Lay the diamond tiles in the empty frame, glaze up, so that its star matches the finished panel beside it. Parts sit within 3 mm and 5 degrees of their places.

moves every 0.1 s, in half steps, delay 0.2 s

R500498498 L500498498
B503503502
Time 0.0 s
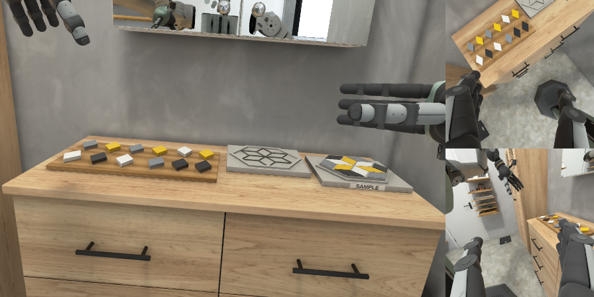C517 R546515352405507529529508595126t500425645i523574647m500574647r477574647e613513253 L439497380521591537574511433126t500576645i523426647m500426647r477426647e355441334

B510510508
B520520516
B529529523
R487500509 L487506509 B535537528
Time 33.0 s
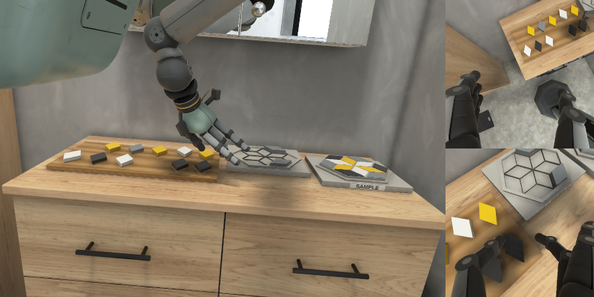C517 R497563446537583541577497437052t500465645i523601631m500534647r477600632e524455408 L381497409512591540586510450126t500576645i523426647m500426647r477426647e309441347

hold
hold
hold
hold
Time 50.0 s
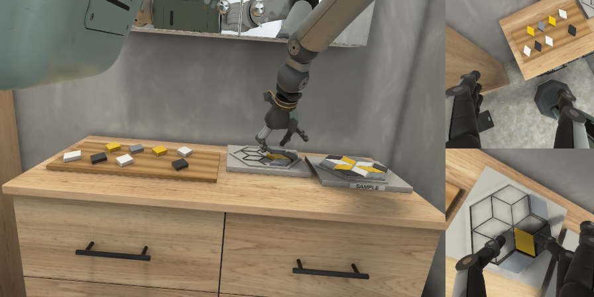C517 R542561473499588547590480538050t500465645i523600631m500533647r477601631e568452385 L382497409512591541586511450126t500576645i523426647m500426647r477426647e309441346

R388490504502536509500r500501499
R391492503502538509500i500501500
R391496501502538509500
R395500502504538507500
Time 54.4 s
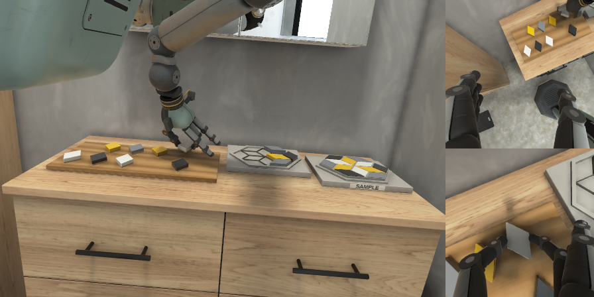C517 R483565475522587544592496461035t500470645i523591639m500523646r477589640e523465408 L381497409512591540586510450126t500576645i523426647m500426647r477426647e309441346

R595480489493508494500t500505499i500503498m500492498r500503498
R596484487493508494500i500505496m500493498r500505496e545478489
R594488486492506493500i500506496e541484489
R593490488492506493500e539490487
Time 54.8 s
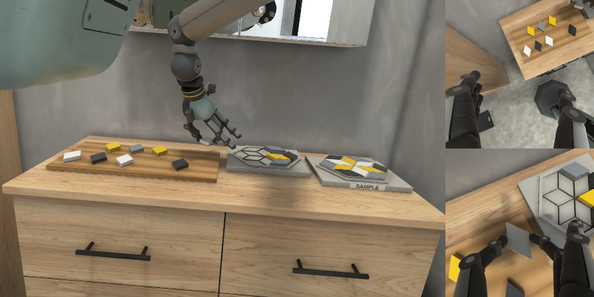C517 R499561473527588539590491457035t500470645i523588641m500523647r477588641e531461406 L381497409512591541586510450126t500576645i523426647m500426647r477426647e309441346

R596496487492508493500r500505497
R593498488493508494500
R589504489493508494500
R581508489493508494500
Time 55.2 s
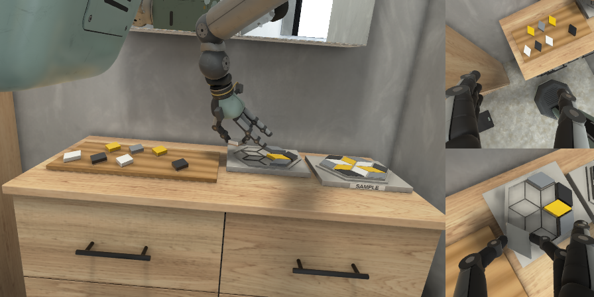C517 R523559471535588531586483453035t500470645i523593637m500523647r477591639e544458402 L381497409512591541586510450126t500576645i523426647m500426647r477426647e309442346

R564510490493506496500i500501499r500500499
R546512493495504496500
R522514496r500498501
R507514498r500495503
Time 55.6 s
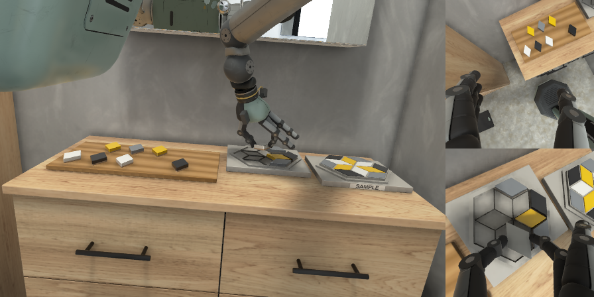C517 R539561469539589525583477449035t500470645i523593637m500523647r477593637e548459400 L381497409512591541586511450126t500576645i523426647m500426647r477426647e309442346

R501508498
hold
hold
hold
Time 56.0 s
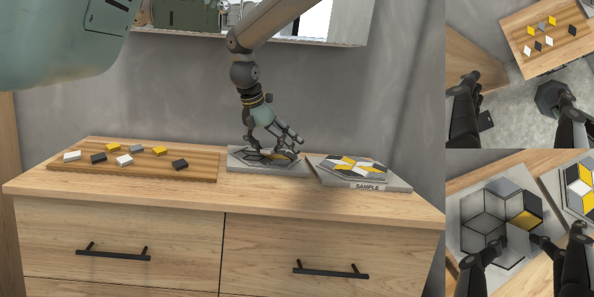C517 R541564469540588524583477449035t500470645i523591638m500523647r477589639e548461400 L381497409512591540586511450126t500576645i523426647m500426647r477426647e309442346

hold
R499498498
hold
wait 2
R501502496
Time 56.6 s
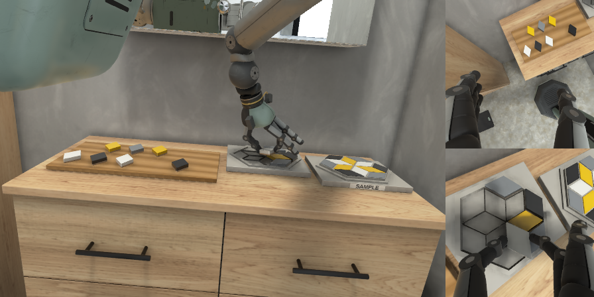C517 R540564468540588524583477449035t500470645i523591638m500523647r477588639e548461400 L381497409512591540586511450126t500576645i523426647m500426647r477426647e309442346

R502508494502502499500
R502512494
R500514494
R499514496
R501512498
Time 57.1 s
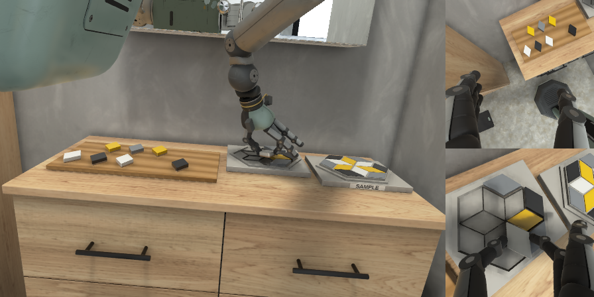C517 R541566468541588525582477448035t500470645i523591638m500523647r477588639e548462400 L381497409512591541586511450126t500576645i523426647m500426647r477426647e309442346

R501506502
R500500506
R501498504
hold
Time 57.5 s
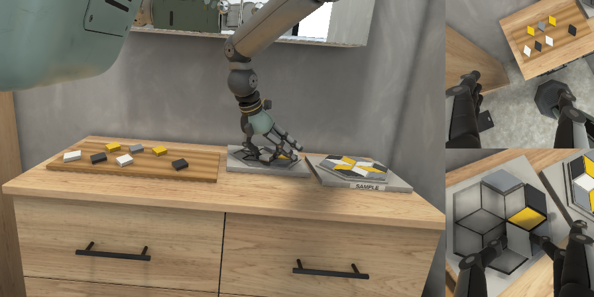C517 R540568468541588525582477448035t500470645i523591638m500524647r477588639e547463401 L381497409512591541586511450126t500576645i523426647m500426647r477426647e309441346

hold
Rt500502500i500502499m500496499
Rt500499500i500501500m500499500
Rm500501500
Rt500499500
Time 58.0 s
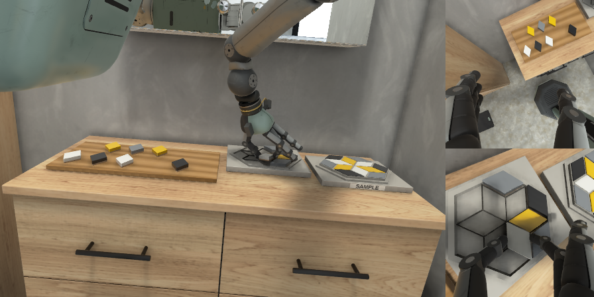C517 R540568469541588525582477448036t500470645i523592638m500524647r477588639e546463401 L381497409512591541586511450126t500576645i523426647m500426647r477426647e309442346

Rt500499500m500501500
Rt500498500m500501500
Rt500496500m500504500
Rt500495500
